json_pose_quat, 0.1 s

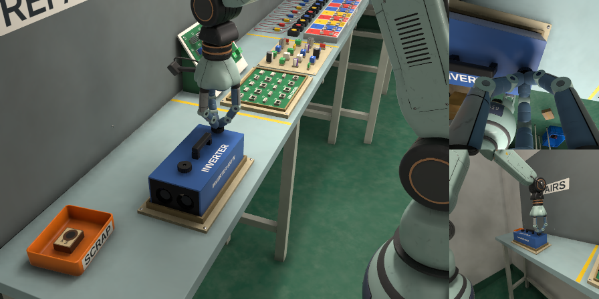R 406 -110 110, 0 1 -100, -31 -95 -1, 0, tips 0 -7 144, 7 3 144, -5 3 144. Base. Camera 48 700 613, 32 -77 -54, -92 -39 0
{"arm": {"position": [0.406, -0.110, 0.110], "rotation": [0.004, -0.988, 0.155, 0.002], "gripper": 0.000, "thumb": [0.000, -0.007, 0.144], "index": [0.007, 0.003, 0.144], "middle": [-0.005, 0.003, 0.144]}, "base": [0.000, 0.000, 0.000]}

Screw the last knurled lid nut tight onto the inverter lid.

{"arm": {"position": [0.406, -0.113, 0.102], "rotation": [0.000, -0.914, 0.405, 0.002], "thumb": [0.000, 0.001, 0.141], "index": [-0.003, -0.002, 0.139], "middle": [0.004, -0.002, 0.139]}}
